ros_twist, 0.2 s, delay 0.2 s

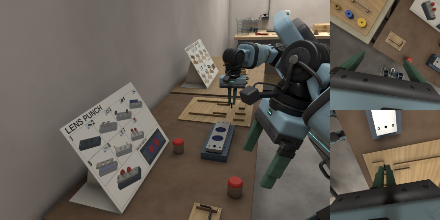R 348 -409 102, 0 -1 -100, 95 -30 0, 8. L 449 255 245, 34 -1 -94, -1 -100 1, 110. Base. Camera 605 680 556, 5 -91 -40, -100 -2 -7

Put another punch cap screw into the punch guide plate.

right_twist: {linear: {x: 0.097, y: 0.175, z: -0.008}, angular: {x: -0.01, y: 0.01, z: 1.56}}
right_gripper: {position: 0.000}
left_twist: {linear: {x: 0.000, y: 0.000, z: 0.000}, angular: {x: 0.00, y: 0.00, z: 0.00}}
left_gripper: {position: 0.110}
cmd_vel: {linear: {x: 0.000, y: 0.000}, angular: {z: 0.00}}
